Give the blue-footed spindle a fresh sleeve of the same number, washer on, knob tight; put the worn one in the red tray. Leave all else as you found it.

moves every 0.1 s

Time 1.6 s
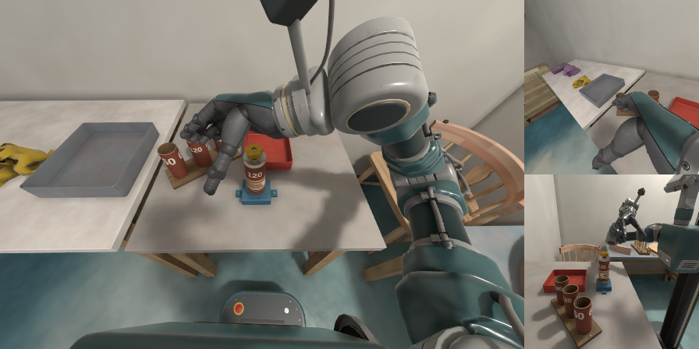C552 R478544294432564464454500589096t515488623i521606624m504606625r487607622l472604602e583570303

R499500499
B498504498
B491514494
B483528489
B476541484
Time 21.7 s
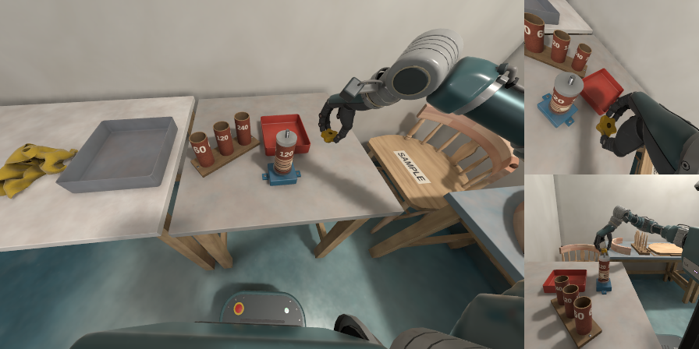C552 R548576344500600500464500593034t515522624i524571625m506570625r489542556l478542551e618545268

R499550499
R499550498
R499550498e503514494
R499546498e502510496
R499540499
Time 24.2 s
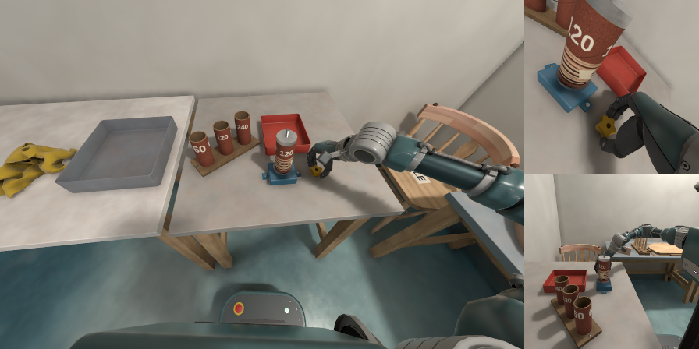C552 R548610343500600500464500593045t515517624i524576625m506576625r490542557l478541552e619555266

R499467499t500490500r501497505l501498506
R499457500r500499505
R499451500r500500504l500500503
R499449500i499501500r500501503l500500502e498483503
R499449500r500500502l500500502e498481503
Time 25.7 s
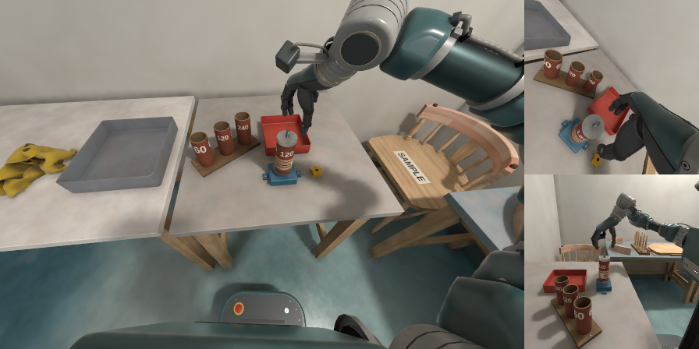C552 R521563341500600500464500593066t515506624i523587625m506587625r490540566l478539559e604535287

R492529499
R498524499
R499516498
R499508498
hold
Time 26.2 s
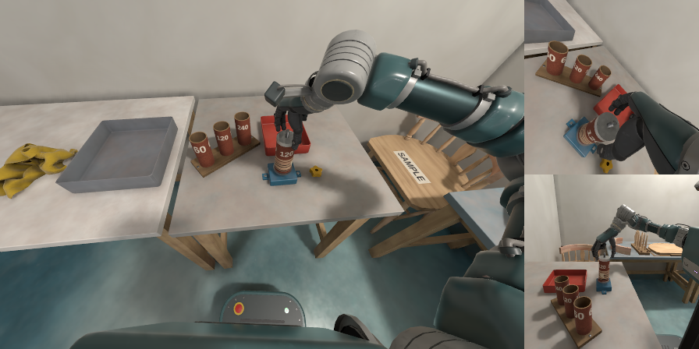C552 R518573341500600500464500593066t515506624i523587625m506587625r490540566l478539559e604540288

hold
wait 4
R498501500t500506500i500494500m500495500
R497502500
Ri500494500m500495500
Rt500504500i500495500m500495500
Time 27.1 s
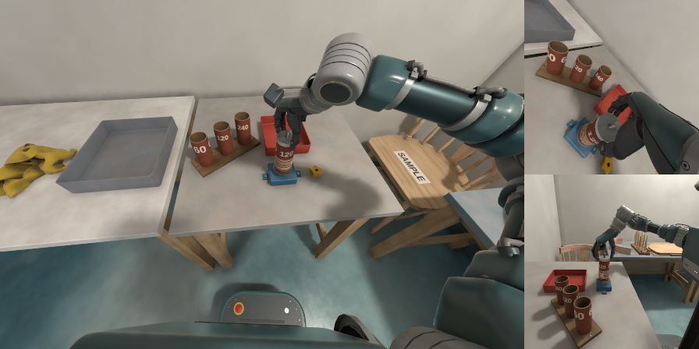C552 R518574341500600500464500593055t515512624i523582625m506582625r490540566l478539559e603540289

Rt500504500i500495500m500495500
Rt500504500i500495500m500495500
Rt500499500i500495500m500501500
Rt500503500i500499500m500499500
Rt501510499i500497500m500495499r500500498l501500498
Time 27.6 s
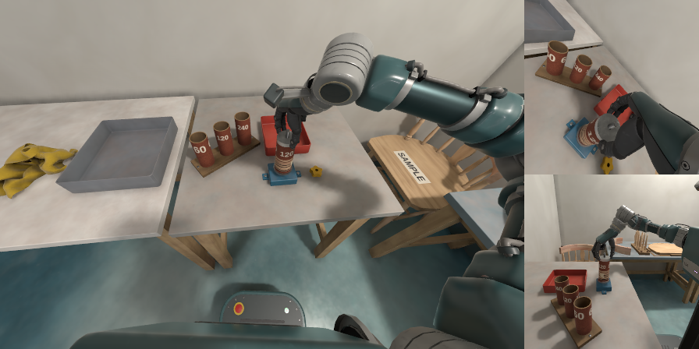C552 R518574341500600500464500593051t515513624i524577625m506580625r490540566l478539559e603540288

Rt501518498i500494499m500492498r500500497
Rt501518497i499492499m500492498l501500497
Rt501518497i499490498m500490498r500500497
Ri499490499r500500497l501500498
Rr500500497l501500498
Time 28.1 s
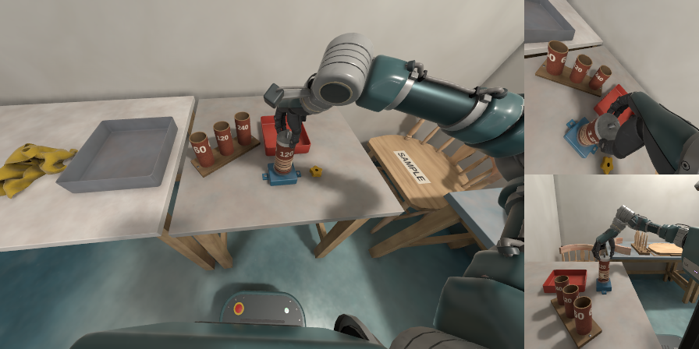C552 R518574341500600500464500593047t515516624i524577625m506579625r490540561l479539556e603540288

Rr500500497l500500498
R499498499
R499491499r500501497l500500498
R499482499
R499477499
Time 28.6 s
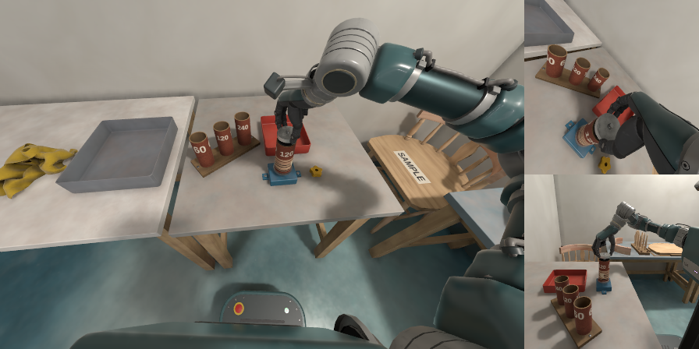C552 R518569341500600500464500593047t515516624i524577626m506578625r490541558l479540553e603539289

R498476499r500501499l500501499
R498475499e498487499
R497476499
R489477499r499501499l500501499
R478479499
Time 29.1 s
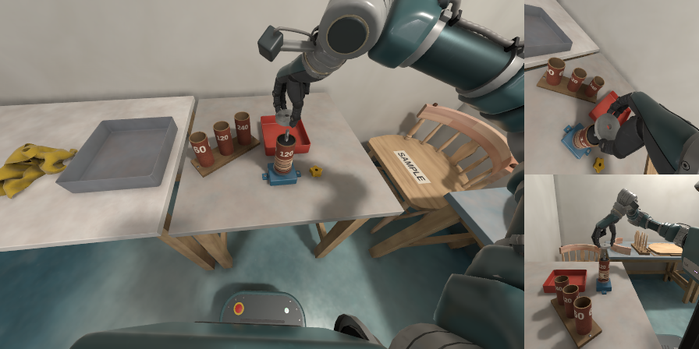C552 R515556341500600500464500593047t515516624i524577626m506578625r490542557l478541552e600532290

R464487498
R455496497
R451504497e465490522
R452511497e465493520
R461524498
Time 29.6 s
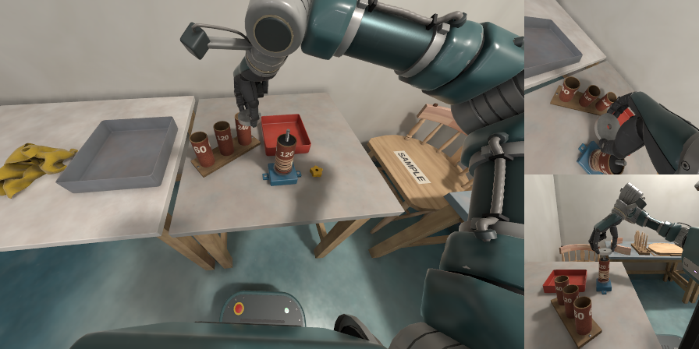C552 R494557340500600499464501593047t515516624i524577626m506578625r490542556l478541551e583526301

R472538498
R485547498
R494550498
R499551498e503525504
R500551498e503524503
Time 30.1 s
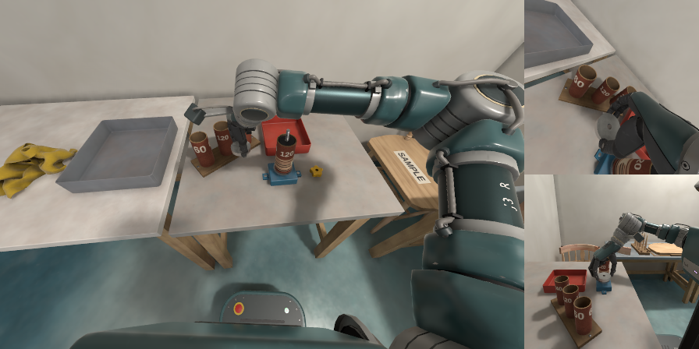C552 R486584340500600499464500593047t515516624i524577626m506578625r490542556l478541551e578537307

R499551498e502527503
R499551499e499529503
R499547499e500528502
R499541499e499523502
R499531498
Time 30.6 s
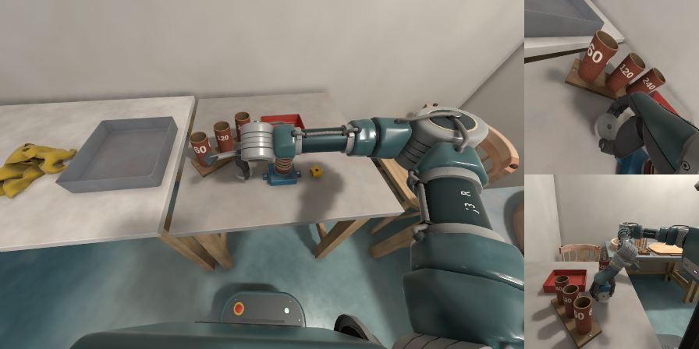C552 R486608340500600499464501593047t515516624i524577626m506578625r490542556l478541551e578551308

R499521499
R499513499
R500510499
R500505499
hold
hold
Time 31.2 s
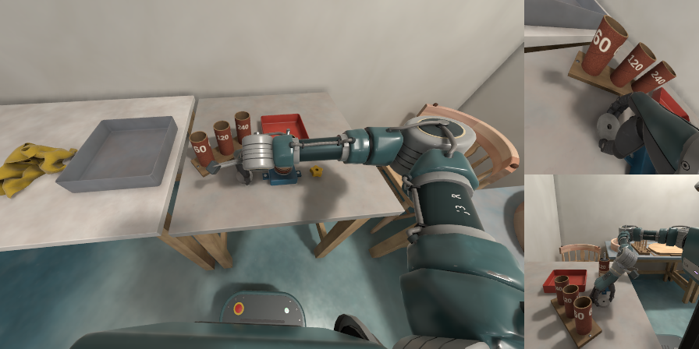C552 R486615340499600500464500593047t515515624i524577626m506578625r490542556l478541551e578555308

R499500499t500509499i500495499m500496499
R498500498t500501500i500500501m500500501
Rt500499500i500501500m500501500
R499498498t500499500i500502500m500502500
R499489499t500499500i500503500m500502500
R499478500500501500500t500498500i500503500m500503500
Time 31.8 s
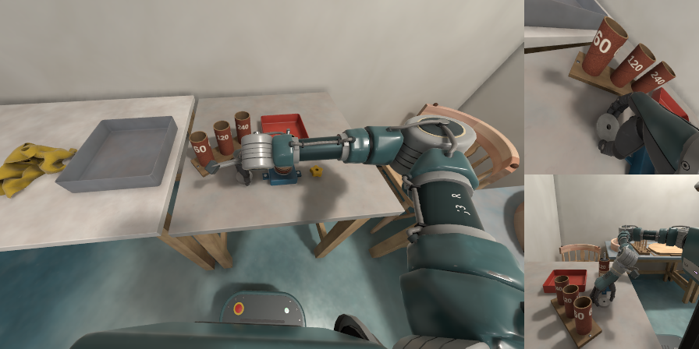C552 R486613340500600500464500593051t515513624i524579626m506580625r490542556l478541551e578554308

R500469499501506503500t500492500i500509500m500508500r500500503l500499501
R501466498502511507500t500493500m500507500r500499504l501498505e505487498
R501464499503515509500r501497504
R500464499502516509500t500499500i500501500r500499505l500499503
R500465499502516509500r500499505l500500502
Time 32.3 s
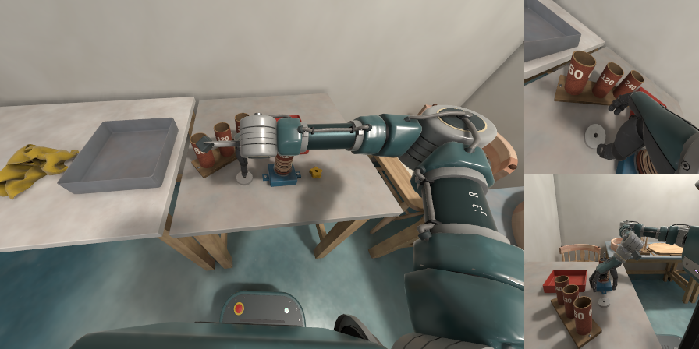C552 R486596340488599504485494599067t515506624i524588626m506587625r490540561l478539556e579549307

R500464499503516509500r500501503e501486499
R500465498502515509500r500500502l501500502e499484499
R500465498502515509500r500500502
R500464499503516509500l500500502
R501465498502516509500l500500502
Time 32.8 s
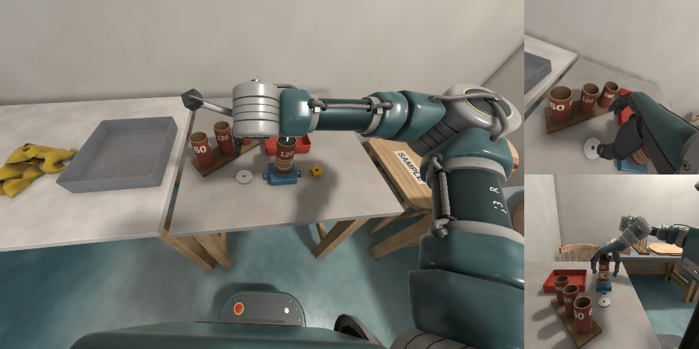C552 R486576340473595515516489598066t515506624i524587626m506587625r490540566l479539558e578541307

R505466498502515509500
R511468499502515510500
R519472499503516510500e510491493
R525478498503516509500e516492490
R530486498502516509500e521498488
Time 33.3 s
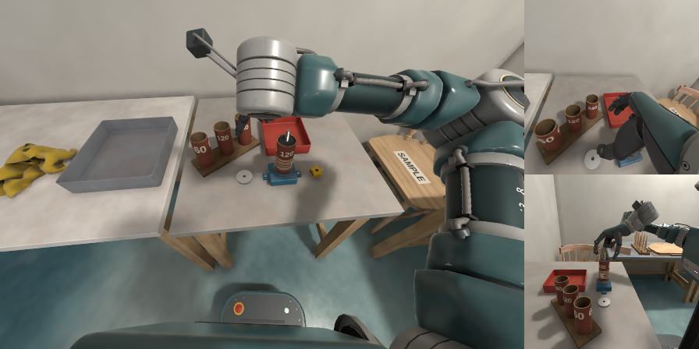C552 R494560340462588529546491588066t515506624i524587626m506587625r490540566l478539560e582536305

R533492499502515509500e524503486
R534497499502516509500
R534502499502516509500
R532509499502515508500
R528517499502513507500
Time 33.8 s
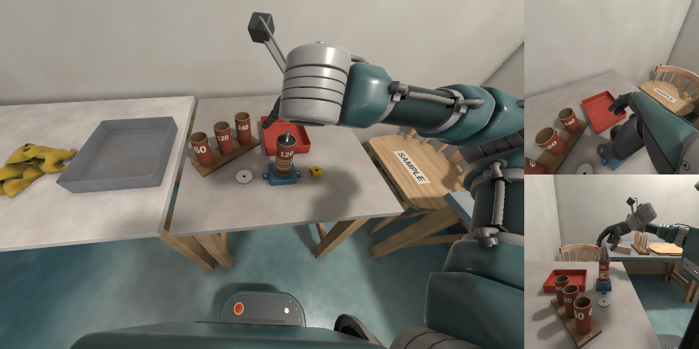C552 R513559340458579544571498571066t515506624i524587626m506587625r490540566l478539560e594540297

R520529499501508504500
R512540499e515523489
R505545499e511523492
R501544498
R499539498500500500500
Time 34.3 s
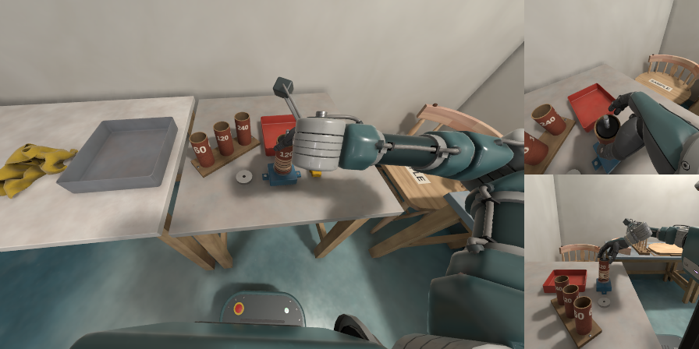C552 R519580340458577548575500566066t515506624i524587626m506587625r490540566l478539560e601553292

R498533498
R499526499e502512497
R499520499e503509497
R499511499e502505498
hold
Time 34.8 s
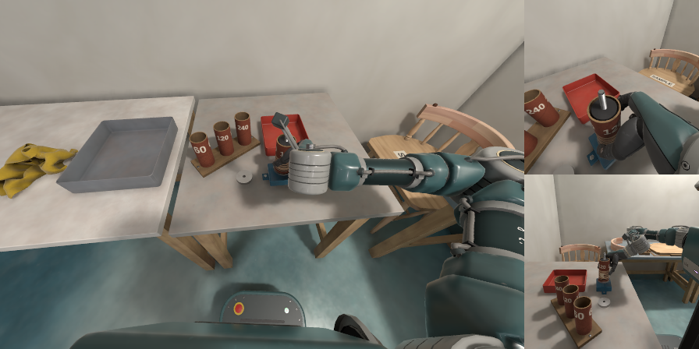C552 R519593340458577548575500566066t515506624i524587626m506587625r490540566l478539560e601559291

hold
hold
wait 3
R499501499t500505500i500497500m500495500
hold
R499501500m500495500
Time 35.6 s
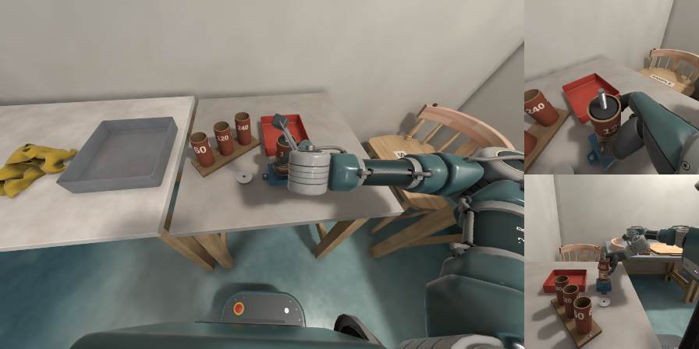C552 R519593340458577548576500566059t515510624i524585626m506583625r490540566l478539560e601560292

Rt500504500i500497500m500495500
R498500499t500504500i500496500m500495500
Rt500504500m500495500
Rt500504500i500496500m500499500
Rt500504500i500495500
Rt500499500
Rt501512498i499494499m500492498r500500499l501500499
Rt502526494i499488498m500486496r500500497l501500497
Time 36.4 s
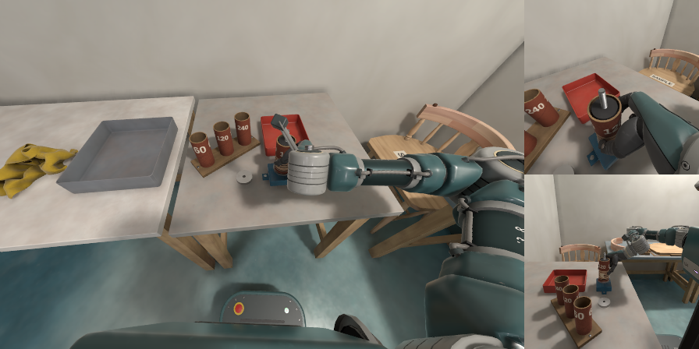C552 R519593340458577548576500565050t515515624i524579626m506579625r490540566l479539560e601560292

Rt503537489i498482496m499481494
Rr500500497l501500497
Rt503536489i498480496m499480494r500500497l501500497
R500495499500497500500r500500497
R500491499500493500500r500500497l500500498
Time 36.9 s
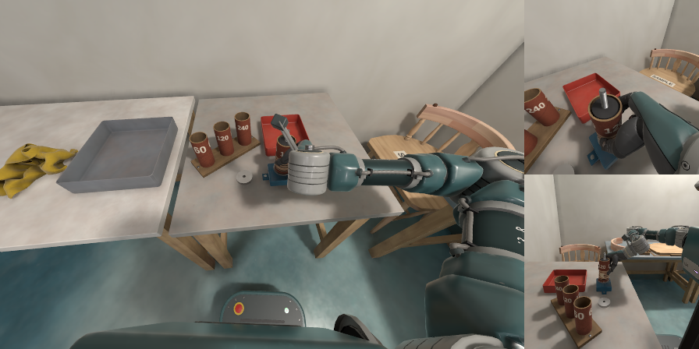C552 R519593340458578546574500567045t515518624i524578625m505577625r490540561l479539555e601559291

R500487499501492500500r500500497l500500498
R500485499501492500500
R501484499501492501500m501481495r500501498l500501498
R501484499501492501500
R500485499501492500500
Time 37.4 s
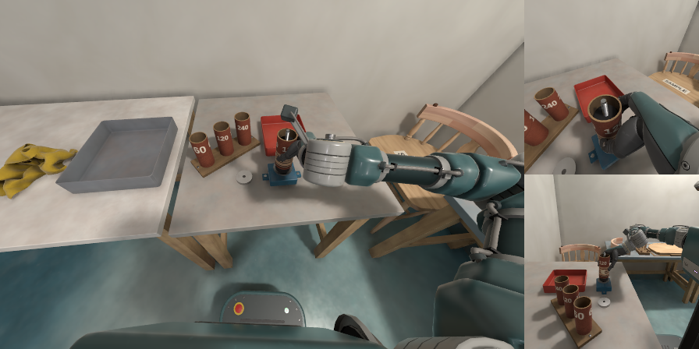C552 R519587340451577540563501577045t514517624i523578625m506577625r491540558l479540552e607556285

R500486499500492500500r499501499l500501499
R500487499500492500500
R500486500501492500500
R500486499501492500500r500501499l500501499e509492488
R500486499501492500500e509491488
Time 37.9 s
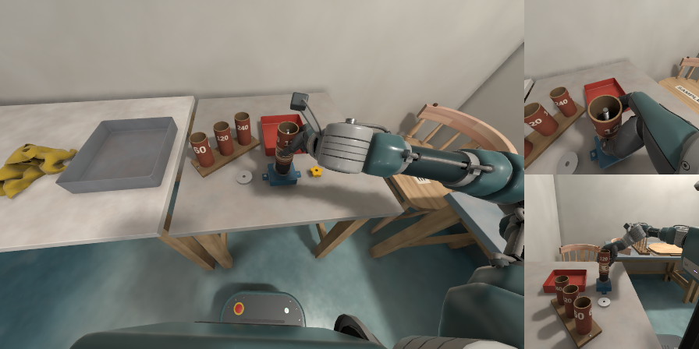C552 R519582340445578532551501586045t514518624i523578625m506578625r490541557l478541551e611553280

R500486500501492500500
R500486500500492500500
R500486500500492500500
R500486500501492500500
R500487500501492500500t506537489r500501499
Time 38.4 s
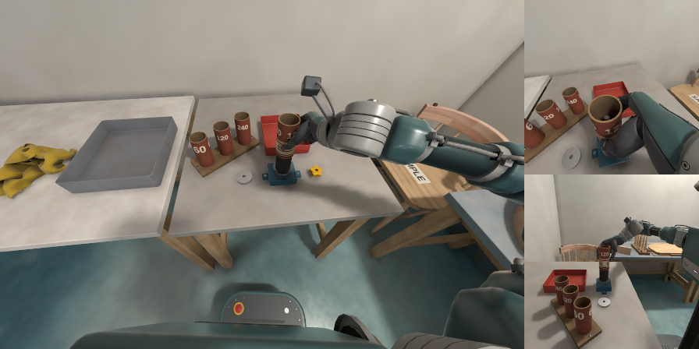C552 R519576341441578523538501593045t513517624i523578625m506577625r490542556l478542551e614550275

R500488500501492501500
R500491499
hold
R499497499
hold
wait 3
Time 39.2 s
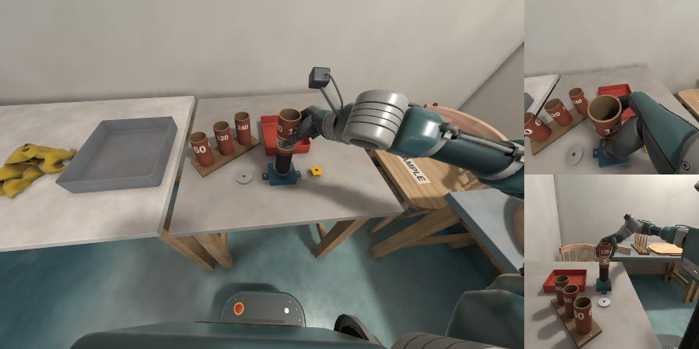C552 R519573341439577519531500595045t514517624i523578625m506577625r490543556l478542550e615549273

R499494499501496500500
R499490499501493500500
R500487499500492500500
R500487500500492500500
R500487500501492500500
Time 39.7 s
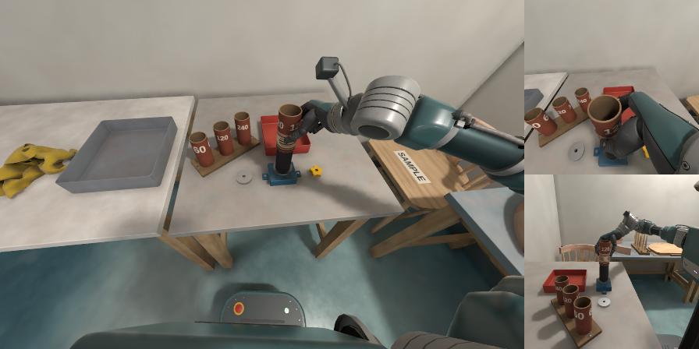C552 R519569341438577512520501598045t514517624i523578625m506577625r490543556l478542550e616548271

R500488500501492500500
R499488500500492500500t507537488
R499488500500493500500
R499488500500493500500
R499490499500493500500
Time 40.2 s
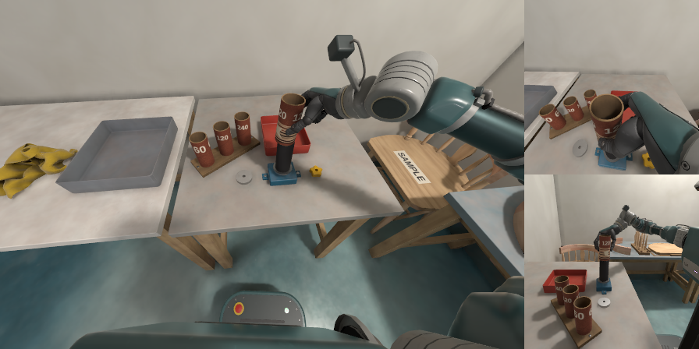C552 R519563341437577504506500600045t518517624i524578625m506577625r490543556l478542550e617547271

R499491500500495500500e500495499
R499490499t501537488
R499492499
hold
hold
